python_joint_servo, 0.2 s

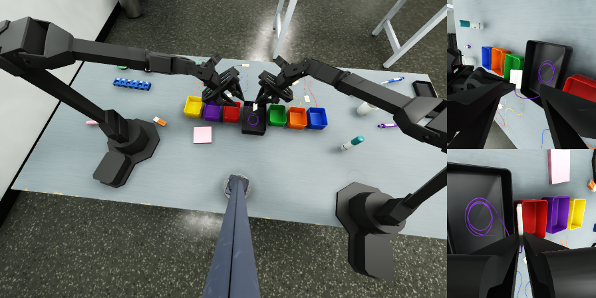R joints 52 25 80 33 56 25, 320 16 987, -14 55 -82, -19 80 57, 3. L joints 57 -7 121 31 24 50, 264 81 1033, 21 -70 -69, -20 66 -73, 36. Camera -106 17 1503, 36 11 -93, 30 -95 0
right.servo_j([0.914, 0.440, 1.399, 0.569, 0.977, 0.429])
right.gripper.move(0.003)
left.servo_j([0.989, -0.128, 2.111, 0.539, 0.422, 0.867])
left.gripper.move(0.036)

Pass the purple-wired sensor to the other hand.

right.servo_j([0.888, 0.414, 1.451, 0.718, 0.922, 0.315])
right.gripper.move(0.000)
left.servo_j([1.004, -0.072, 2.095, 0.578, 0.381, 0.842])
